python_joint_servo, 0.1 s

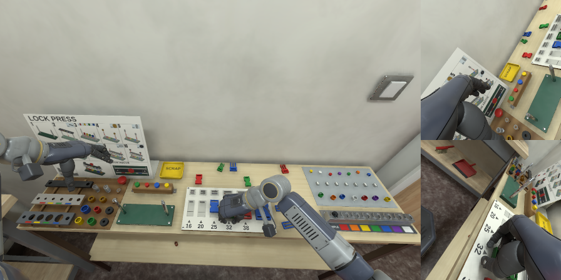R joints 54 33 -88 96 63 -74 -55, 374 -51 828, 0 0 -100, 0 100 0, 8, tips 15 30 125, 15 63 125, 7 44 74, -10 40 66, -22 39 59. L joints 79 50 -45 107 71 -102 -25, 408 367 1044, 0 0 -100, -87 50 0, 96, tips 15 12 123, 21 -106 124, 4 -106 125, -13 -107 122, -28 -104 102. Torso joints 617. Base. Camera 115 5 1481, 71 3 -70, 5 -100 0
right.servo_j([0.948, 0.572, -1.533, 1.683, 1.096, -1.296, -0.968])
right.gripper.move(0.008)
right.move_thumb(0.015, 0.030, 0.125)
right.move_index(0.015, 0.063, 0.125)
right.move_middle(0.007, 0.044, 0.074)
right.move_ring(-0.010, 0.040, 0.066)
right.move_little(-0.022, 0.039, 0.059)
left.servo_j([1.372, 0.868, -0.789, 1.861, 1.237, -1.783, -0.445])
left.gripper.move(0.096)
left.move_thumb(0.015, 0.012, 0.123)
left.move_index(0.021, -0.106, 0.124)
left.move_middle(0.004, -0.106, 0.125)
left.move_ring(-0.013, -0.107, 0.122)
left.move_little(-0.028, -0.104, 0.102)
torso.move(0.617)
base.move(0.000, 0.000, 0.000)

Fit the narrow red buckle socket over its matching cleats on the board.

right.servo_j([0.947, 0.574, -1.530, 1.687, 1.098, -1.300, -0.964])
right.gripper.move(0.010)
right.move_thumb(0.015, 0.027, 0.125)
right.move_index(0.015, 0.067, 0.125)
right.move_little(-0.021, 0.039, 0.059)
